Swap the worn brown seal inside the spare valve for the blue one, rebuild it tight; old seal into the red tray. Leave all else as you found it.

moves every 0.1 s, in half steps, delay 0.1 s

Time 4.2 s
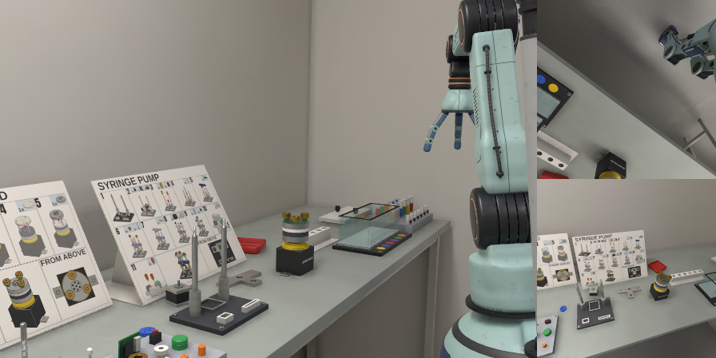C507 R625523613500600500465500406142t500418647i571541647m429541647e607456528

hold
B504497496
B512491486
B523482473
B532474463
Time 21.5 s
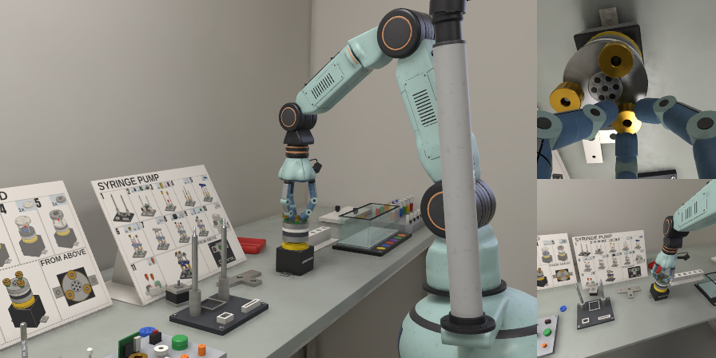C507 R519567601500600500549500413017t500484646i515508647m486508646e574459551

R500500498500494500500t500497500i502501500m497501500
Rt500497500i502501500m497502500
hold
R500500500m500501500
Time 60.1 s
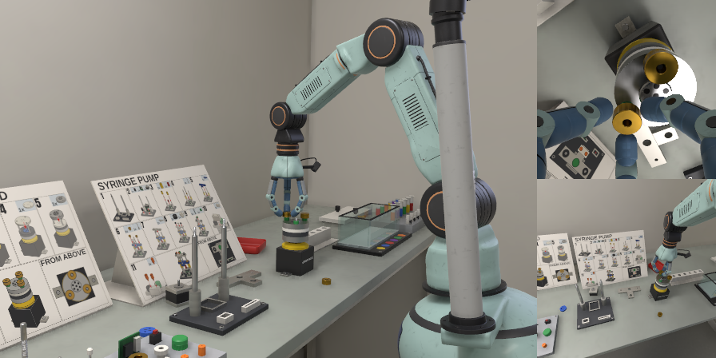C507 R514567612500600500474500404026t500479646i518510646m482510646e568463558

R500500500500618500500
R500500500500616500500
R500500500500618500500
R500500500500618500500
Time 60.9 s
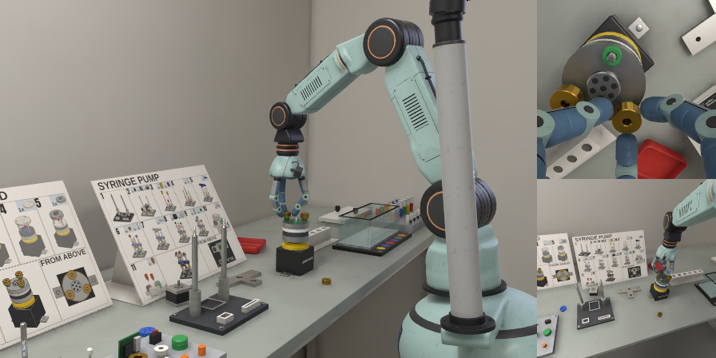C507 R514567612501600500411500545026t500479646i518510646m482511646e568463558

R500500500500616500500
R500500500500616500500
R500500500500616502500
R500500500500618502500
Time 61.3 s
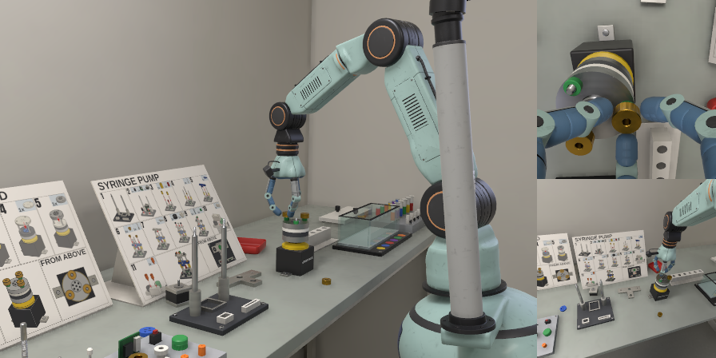C507 R514567612500600500478500598026t500479646i518510646m482511646e568463558

R500500500500616500500
R500500500500616500500
R500500500500618500500
R500500500500618500500
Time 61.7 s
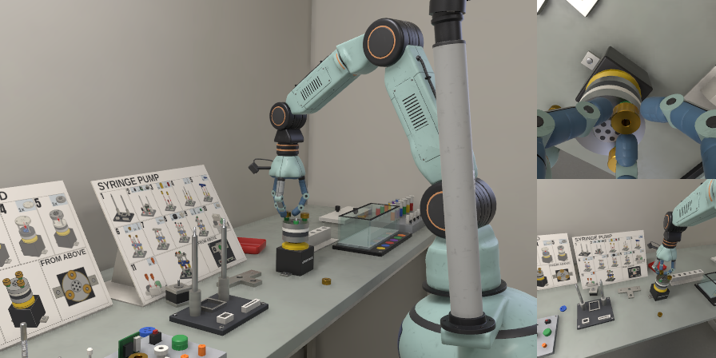C507 R514567612500600500561500579026t500479646i518510646m482511646e568463558

R500500500500616500500
R500500500500616500500
R500500500500618500500
R500500500500616500500
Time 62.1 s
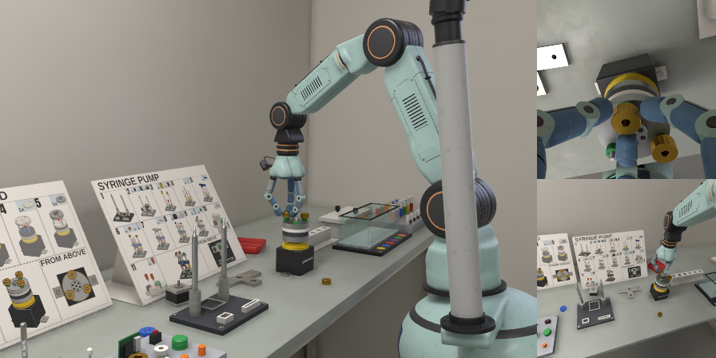C507 R514567612500600499600500502026t500479646i518510646m482511646e568463558

R500500500500608500500t500504500i496498500m504498500
R500500500502570500500
R500500500502526500500t500504500i496498500m504497500
R500500500500506500500i496498500m499500500
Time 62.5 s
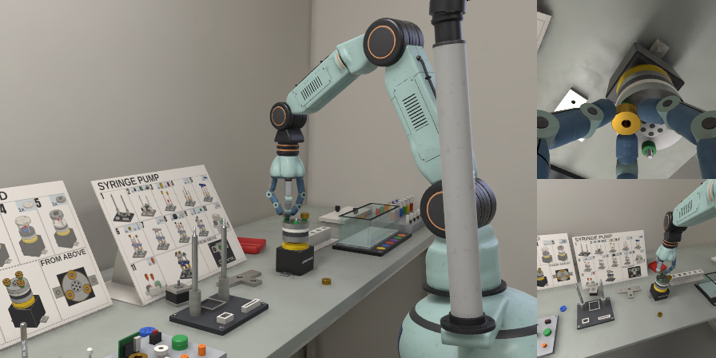C507 R514567612500600500587500451020t500482647i515509647m484510647e568463558

R500500500t500502499i497499499m503498499
Rt500507497i492495495m509494495
Rt500509495i489493493m513492493
Rt500509496
Rm511493494
R500498500500474500500i490494495
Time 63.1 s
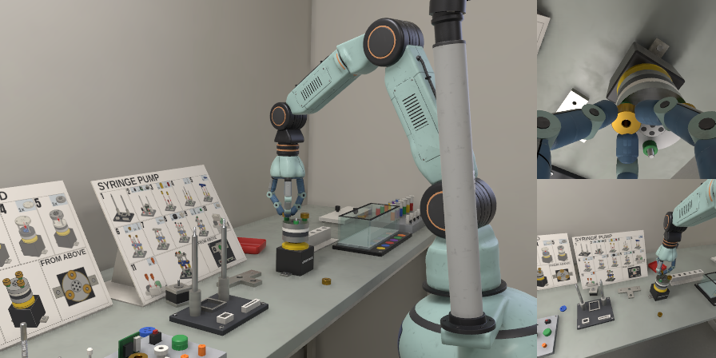C507 R514567612500600500587500451017t500484646i514508646m485509646e568463558

R500498500500428500500
R500498500500394500500
R500498500500384500500t500509496i490493494m512493494
R500498500500382500500t500510495i488492493m514492493
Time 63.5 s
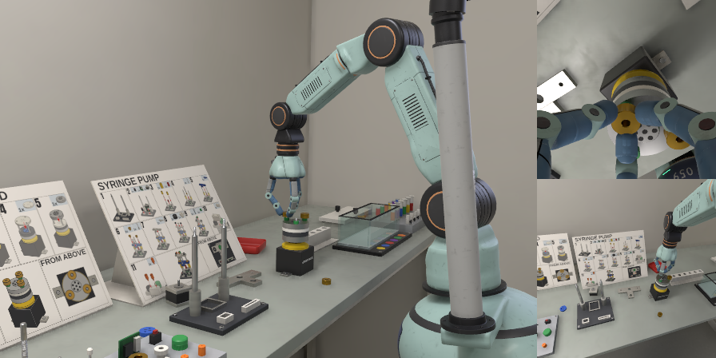C507 R514567612500600500600500507017t500484646i513508646m485509646e568463558

R500498500500384500500t500512495i487491492m515491492
R500498500500382500500t500512494i486490492m516491491
R500496500500382500500
R500496500500384500500
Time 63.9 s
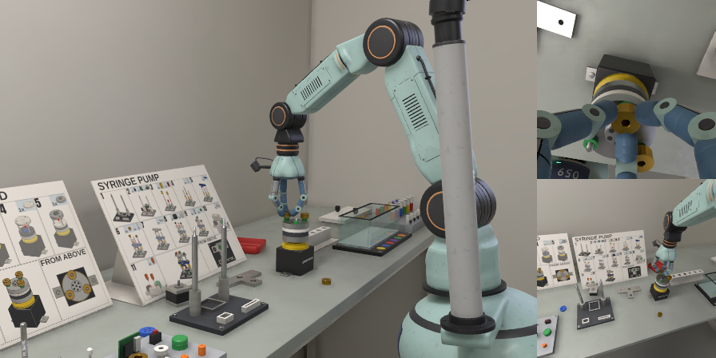C507 R514567612500600500558500581016t500484646i513508646m485509646e568463558

R500496500500384500500
R502496500500382500500
R502496500500382500500
R500496500500384500500
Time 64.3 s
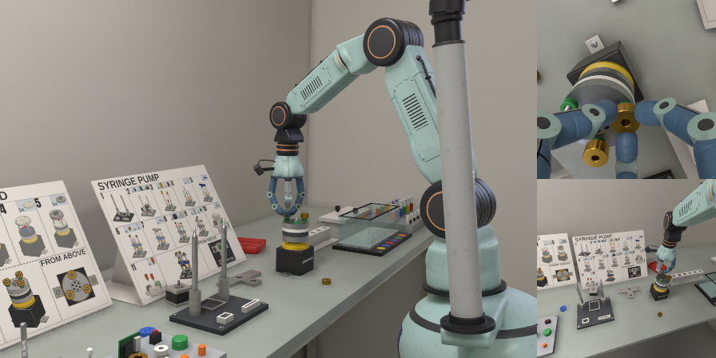C507 R514567612500600500474500596016t500484646i513508646m486509646e569462558

R500496500500382500500
R502496500500382500500
R502496501500382500500
R500496502500384498500
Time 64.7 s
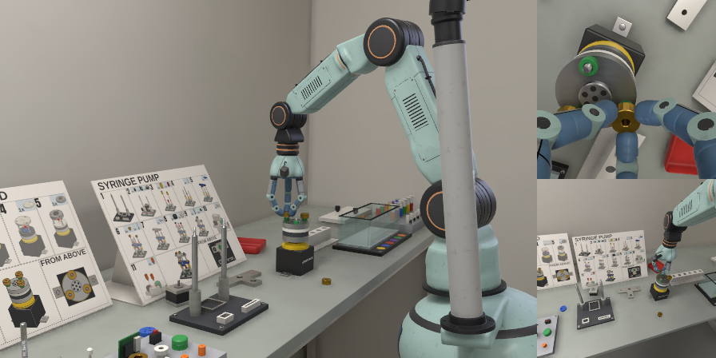C507 R514567612500600500408500540016t500484646i513508646m486509646e569462558

R500496502500384500500
R500496502500382500500
R500494502502382500500
R500494502502382500500i486489491m514490492
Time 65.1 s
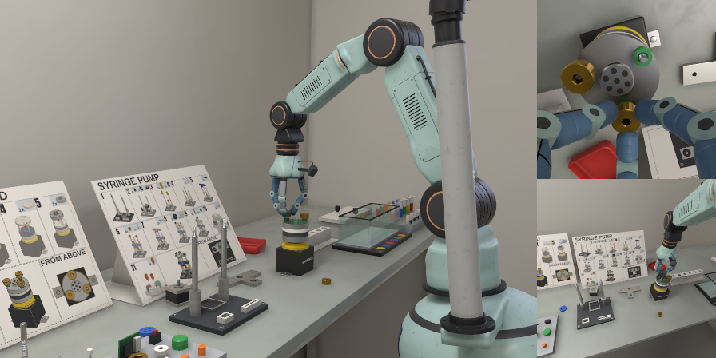C507 R514567612500600499411500455016t500484646i514508646m486509646e568463558

R500494502500382500500
R500494502500382500500
R500494502500382500500
R500494502500384502500
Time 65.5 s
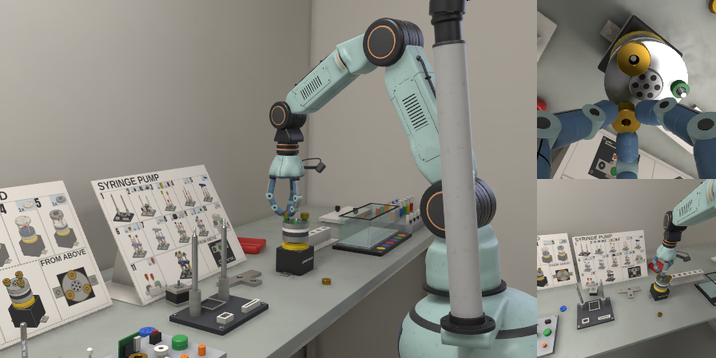C507 R514566612501600500478500402017t500484646i514508646m486509646e568463558

R499494502500382502500
R500500500500408500500
R500500498500456500500
hold
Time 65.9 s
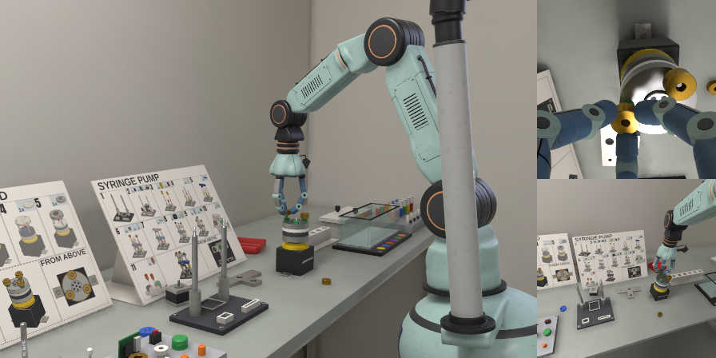C507 R514566612500600500549500413016t500483646i514507646m486509646e569462558

R500500500t500511495i489492493m512492493
Rt500509496i491493495m509493495
hold
R500498500
R500488500
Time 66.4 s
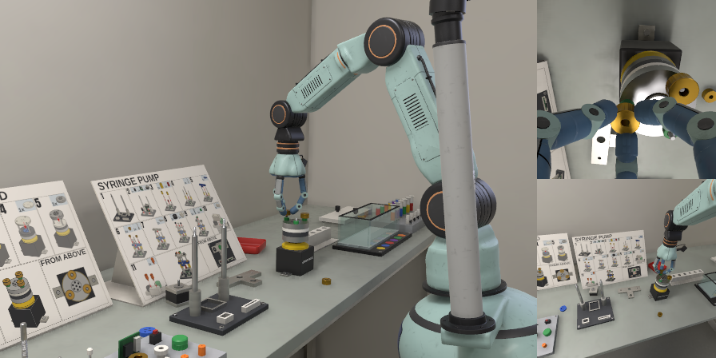C507 R514566612500600500550500414017t500483646i514507646m485508646e569462558

R500478500
R500476500
R500476500
R500486500
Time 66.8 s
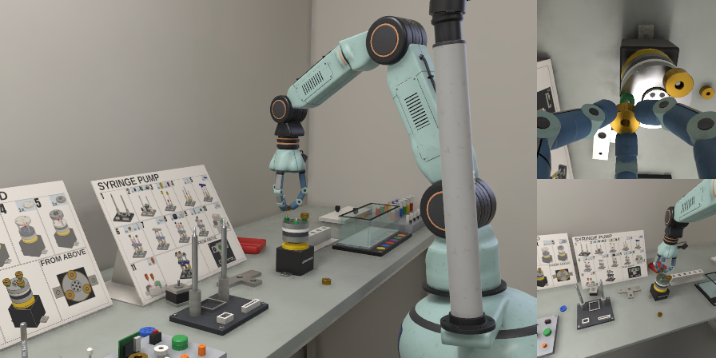C507 R514561612500600500550500414017t500483646i514507646m485508646e570461556

hold
R500500500
hold
R501500496500502500500
R509498479500514500500
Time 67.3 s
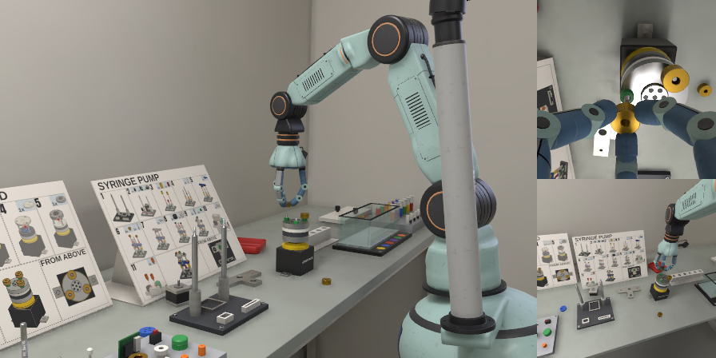C507 R514560612500600500550500413017t500483646i514507646m485508646e570461556

R520498456502530500500
R530496431502546500500
R538496412500560500500t500510495i491492494m511493494
R542496405498566500500t500511495i489491493m512492493
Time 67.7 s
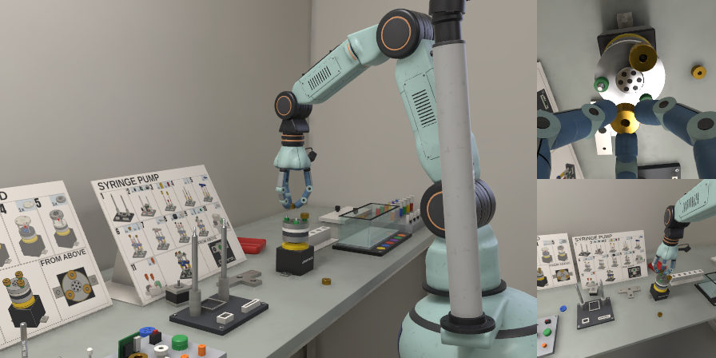C507 R519560600500600501525501403017t500483646i514507646m485508646e579457547

R543498407498568499500t500513494i488490492m514491492
R541506407498572499500i487490492
R536522415500576500500
R528554437498580500500
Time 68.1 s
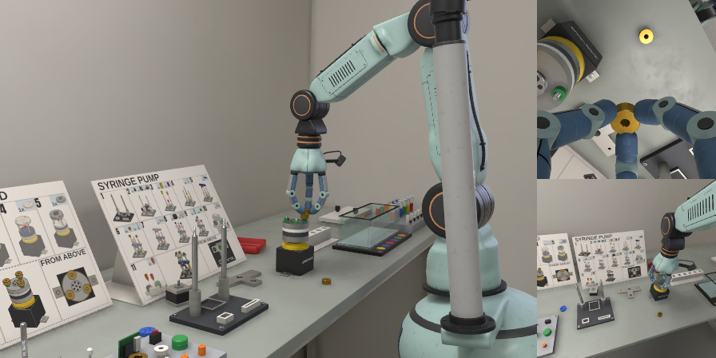C507 R528561580500600501473501404016t500483646i514507646m486508646e591454536

R517584461498582500500
R506598484498576499500
R501602496498566500500
R500600500500548500500
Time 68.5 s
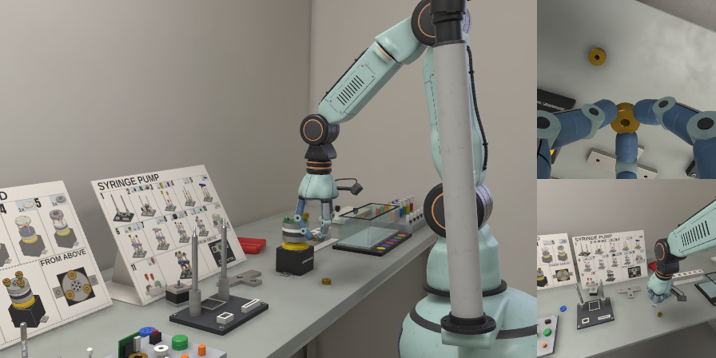C507 R531579573501600500424501435016t500483646i514507646m486508646e582455542

R502600500500532500500
R500582500500516502500
R500560502
R500538500
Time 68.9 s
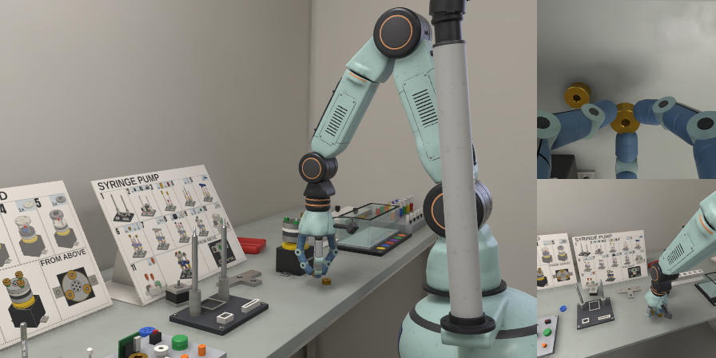C507 R531599573501600500412501452016t500483646i514507646m486508646e567461551

R500524500t500510495i490493494m510493494
R500510500t500504498i496497498m504497498
Rt500499500i501500500m499501500
Rt500497500i503501500m497502500
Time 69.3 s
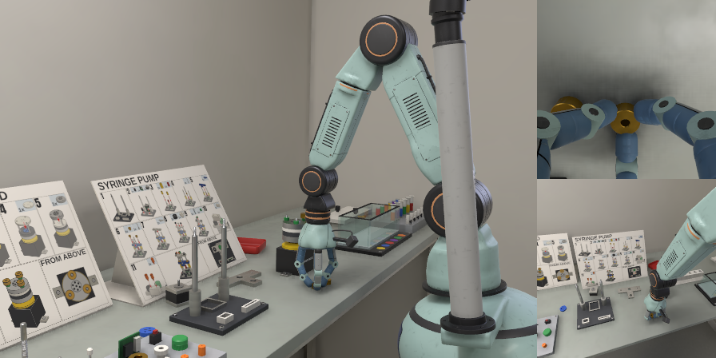C507 R531603573500600500412500452018t500482646i514507646m485509646e565462552

Rt500496500i503502500m497502500
hold
Rt500499500i502501500
Ri502501500m499500500
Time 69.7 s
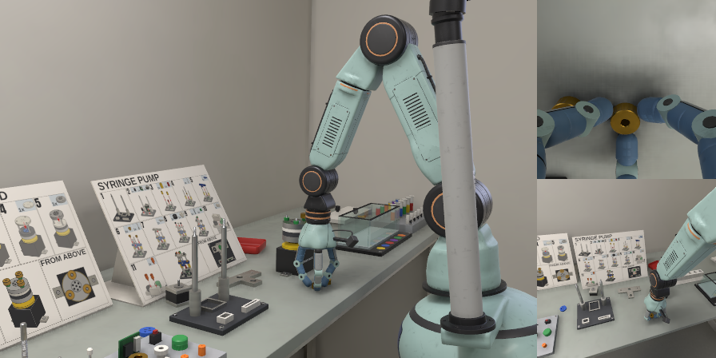C507 R531603573500600500412500452026t500479646i518510646m482511646e565462552

Ri501501500m499500500
Rt500499500i501501500
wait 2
R500478500i500501500
R500454500500502500500
R502430500500510500500
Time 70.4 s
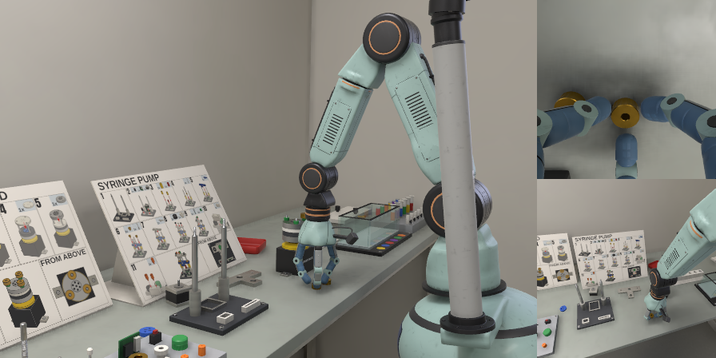C507 R531598573500600500412500452028t500478646i519511646m481511646e569460550

R502420500500526500500
R500424500500556498500
R498434500500584498500
R498438500500600500500
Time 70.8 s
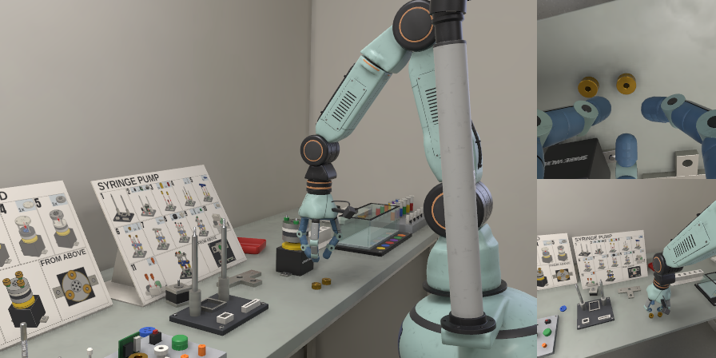C507 R531582573501600501401501490028t500478646i519511646m481511646e582455542

R500440500500602500500
R500440500498600500500
R499442504500600500500
R499448511500602500500
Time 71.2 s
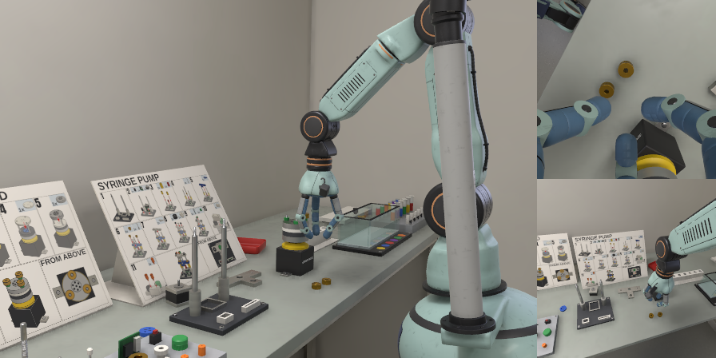C507 R531568573500600500422500562028t500478646i519511646m481511646e591454536

R498456515500600500500
R498464523500600500500
R495470530500600500500
R493478539500600500500
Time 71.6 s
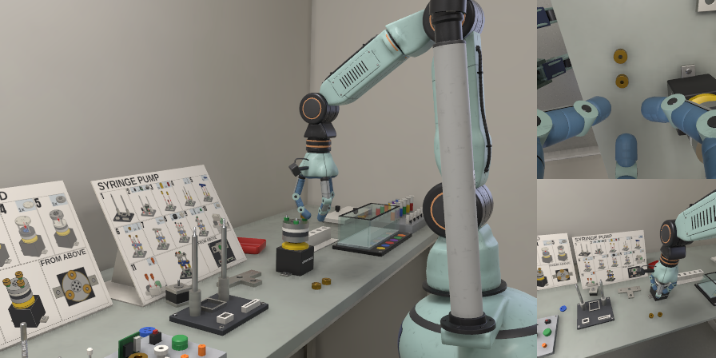C507 R530560578500600500486500599028t500478646i519511646m481511646e593454535

R493486547500600500500
R493492553500602500500
R494496557502600500500
R492500560502600500500
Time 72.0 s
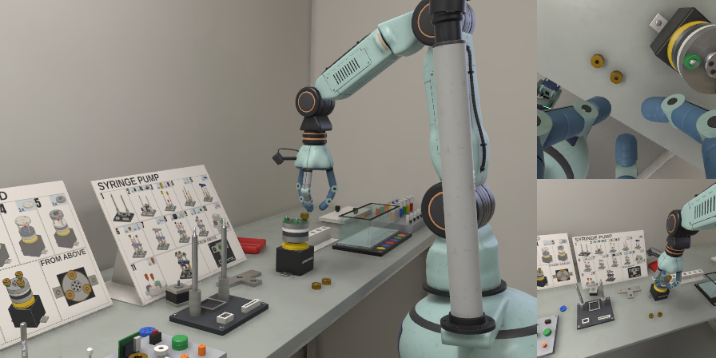C507 R529557589501600500559500581028t500478646i519511646m481511646e587454539

R492500560502600501500
R493500562502600501500
R493500562502600500500
R492504558500600500500
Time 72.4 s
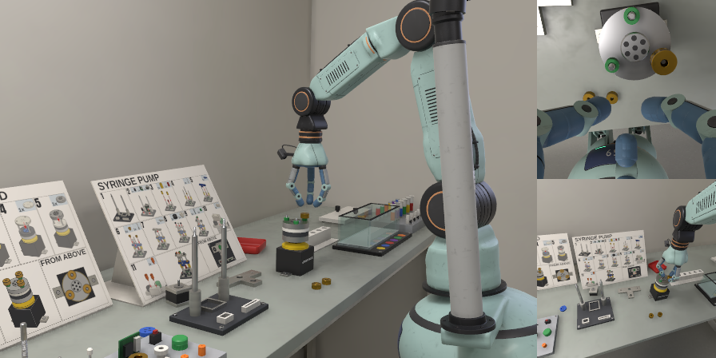C507 R527558603500600500598500519028t500478646i519511646m481511646e581456546

R493508553502600500500
R495520538502596500500
R497532521502586501500t500499500i501501500m499501500
R498530509502550501500
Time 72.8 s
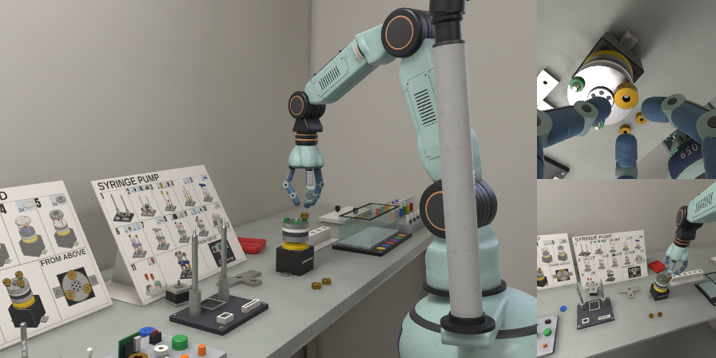C507 R526562611500600500586500450028t500478646i519511646m481511646e576459553

R500524502500518500500
R502522500500502500500
R500520500t500504500i497498500m504498500
R500512500
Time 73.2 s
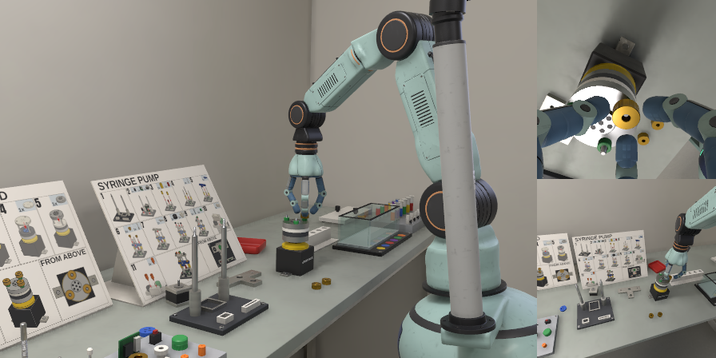C507 R526567612500600500582500443028t500478646i519512646m481511647e575460554

Rt500504500i497498500m504497500
Rt500504500i496498500m504497500
Rt500504500i496498500m504497500
Rt500499500i496498500m501500500
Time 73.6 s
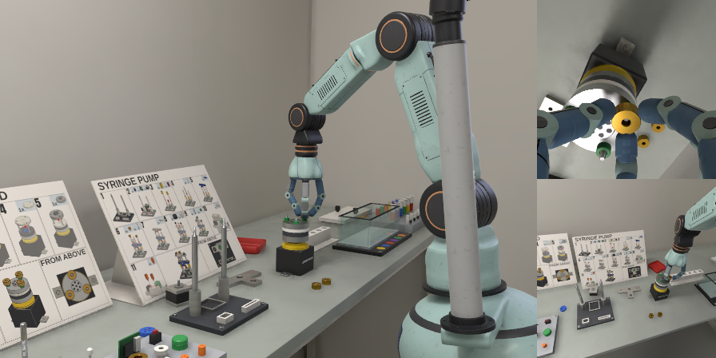C507 R526567611500600500582500443019t500482647i515509647m485509647e574460555

Rt500502499i498498499m504498498
Rt500508497i492495496m510494495
Rt500511496i489493494m513492493
hold
Rt500509496
Ri490494494
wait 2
R500500500500452500500
R500500500500402500500
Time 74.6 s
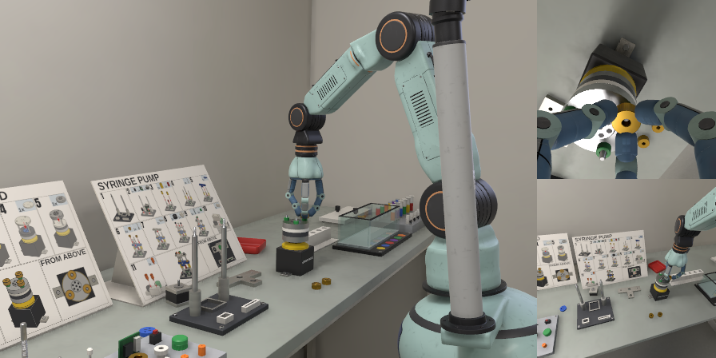C507 R526567612500600500585500447017t500483646i514508646m485508647e574460555

R500500500500384498500i490494494m513493493
R500500500500384498500t500511495i488492493m515492492
R500500500500382500500t500512494i487491492m517492491
R500500500500384500500i486491492m517491490
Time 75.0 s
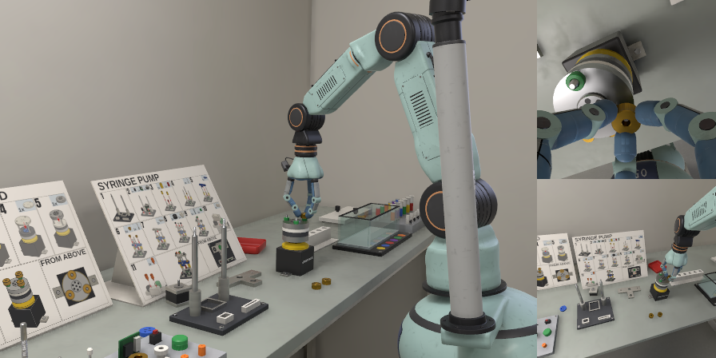C507 R526567612501600500595499531017t500483646i513509646m485507647e574460555

R500500500500384500500t500512494
R500498500500384500500
R500498500500384500500
R500500500500384500500
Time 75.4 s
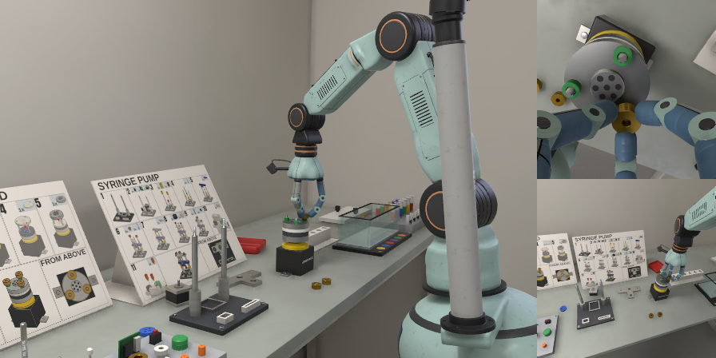C507 R526567611500600500537500593016t500483646i514508646m486508646e574460554

R500500500500382498500
R500498502500382498500
R500498502500382500500
R500500500500384500500
